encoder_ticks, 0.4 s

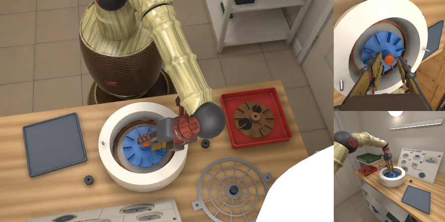R joints -39 32 14 60 -23 97 25, 579 309 103, -4 -54 -84, 29 -81 50, 36. Torso joints 26. Camera 942 459 1025, -45 -12 -88, -25 97 0
1602,2411,2202,2733,1785,3152,2334,36,26

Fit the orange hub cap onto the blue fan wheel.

1604,2406,2209,2743,1784,3142,2335,16,26
